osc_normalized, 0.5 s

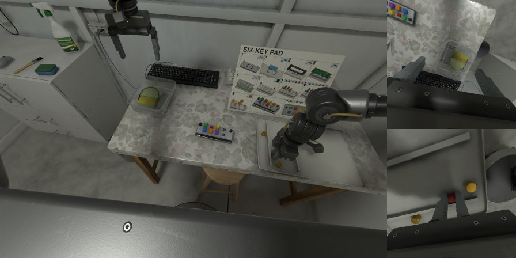R 417 -313 19, 0 0 -100, -99 15 0, 17. L 588 235 325, 0 0 -100, 0 100 0, 110. Base. Camera 121 7 603, 56 5 -83, 10 -100 0

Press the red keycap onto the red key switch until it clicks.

[0.037, 0.096, 0.301, 0.000, 0.000, 0.000, 1.00, 0.000, 0.000, 0.000, 0.000, 0.000, 0.000, -1.00, 0.000, 0.000, 0.000]
